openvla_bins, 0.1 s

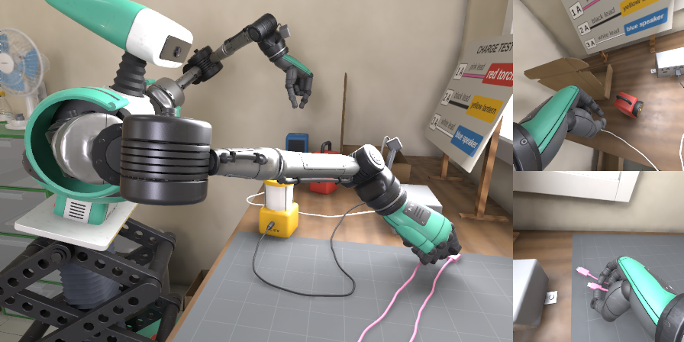R 313 150 634, 29 75 60, 76 21 -62, 2, tips 18 34 106, 18 57 108, 6 45 62, -10 43 56, -22 42 50. L 117 -189 975, -1 98 18, -94 5 -34, 0, tips 15 -37 124, 16 -57 126, 6 -43 74, -10 -40 66, -22 -39 60. Base. Camera 351, -1 -96 -29

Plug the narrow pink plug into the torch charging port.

128 128 128 128 128 128 0 128 128 128 128 128 128 128 128 128 128 128 128 128 128 128 128 128 128 128 128 128 0 128 128 128 128 128 128 128 128 128 128 128 128 128 128 128 128 128 128
